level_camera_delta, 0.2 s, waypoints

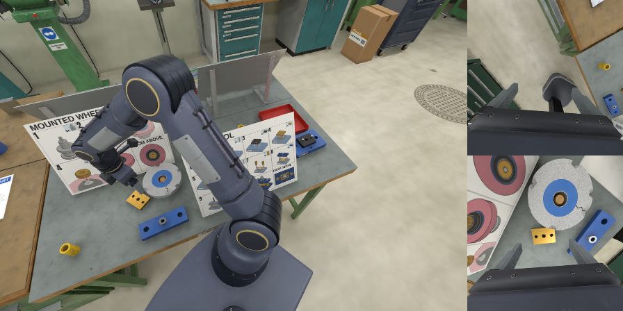R -365 617 314, 1 100 0, 86 -1 -50, 96. L -600 413 -208, 0 100 0, 23 0 97, 110. Base. Head -52 55. Camera 739, 0 82 58, 100 0 0

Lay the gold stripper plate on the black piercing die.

R488542488500498501500 L500500500 B500500500
